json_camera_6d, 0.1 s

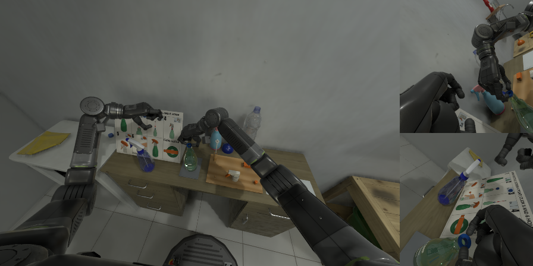R -52 60 650, -6 67 74, -97 -21 11, 11, tips 17 28 107, 18 64 108, 6 45 64, -10 42 58, -22 41 52. L -191 -40 589, 50 48 72, -81 55 20, 23, tips 16 -20 106, 17 -74 107, 6 -44 74, -10 -40 66, -21 -39 59. Base. Head 7 44. Camera 689, 0 -71 -70
{"right": {"position": [-0.052, 0.060, 0.650], "rotation": [-0.227, 0.710, -0.667, -0.972, -0.207, 0.111], "gripper": 0.011, "thumb": [0.017, 0.028, 0.107], "index": [0.018, 0.064, 0.108], "middle": [0.006, 0.045, 0.064], "ring": [-0.010, 0.042, 0.058], "little": [-0.022, 0.041, 0.052]}, "left": {"position": [-0.191, -0.040, 0.589], "rotation": [0.300, 0.684, -0.665, -0.813, 0.547, 0.197], "gripper": 0.023, "thumb": [0.016, -0.020, 0.106], "index": [0.017, -0.074, 0.107], "middle": [0.006, -0.044, 0.074], "ring": [-0.010, -0.040, 0.066], "little": [-0.021, -0.039, 0.059]}, "base": [0.000, 0.000, 0.000], "head": [0.121, 0.762]}

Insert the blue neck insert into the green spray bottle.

{"right": {"position": [-0.052, 0.061, 0.650], "rotation": [-0.226, 0.718, -0.658, -0.973, -0.195, 0.122], "gripper": 0.000, "thumb": [0.018, 0.031, 0.106], "index": [0.019, 0.059, 0.106], "middle": [0.006, 0.045, 0.064], "ring": [-0.010, 0.042, 0.058], "little": [-0.021, 0.041, 0.053]}, "left": {"position": [-0.191, -0.040, 0.589], "rotation": [0.300, 0.684, -0.665, -0.814, 0.547, 0.196], "gripper": 0.023, "thumb": [0.016, -0.020, 0.106], "index": [0.016, -0.073, 0.107], "middle": [0.006, -0.044, 0.074], "ring": [-0.010, -0.040, 0.066], "little": [-0.022, -0.039, 0.059]}, "base": [0.000, 0.000, 0.000], "head": [0.121, 0.762]}
